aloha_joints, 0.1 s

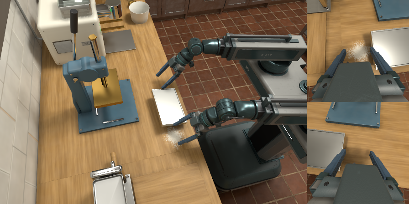R joints 14 6 5 18 -52 -22, 605 -248 55, 65 9 -75, 6 -100 -6, 77. L joints -14 4 8 -5 -49 13, 606 51 54, 65 -9 -76, -6 -100 7, 77. Torso joints 645. Camera 827 408 927, -15 -52 -84, -97 24 2
[-0.236, 0.004, 0.008, -0.080, -0.862, 0.229, 0.97, 0.242, 0.006, 0.005, 0.310, -0.910, -0.392, 0.97, 0.645]

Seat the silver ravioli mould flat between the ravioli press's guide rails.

[-0.258, 0.014, 0.018, -0.064, -0.851, 0.238, 1.00, 0.263, 0.015, 0.015, 0.358, -0.928, -0.430, 1.00, 0.646]
